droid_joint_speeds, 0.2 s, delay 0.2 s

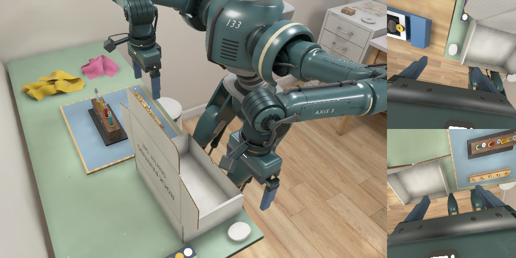R joints 108 5 -87 84 -72 96 -100, 413 56 291, 0 0 -100, 0 -100 0, 110. L joints -2 104 9 105 105 -92 17, 365 461 249, 0 0 -100, 0 -100 0, 110. Torso joints 386. Base. Camera 699 762 801, -40 -63 -67, -85 52 2

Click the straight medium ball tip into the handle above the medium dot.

[-0.08, 0.39, -0.03, 0.49, -0.06, -0.07, 0.08, 0.39, 0.00, 0.00, 0.00, 0.00, 0.00, 0.00, 0.00, 0.00, 0.000, 0.000, 0.000, 0.00]
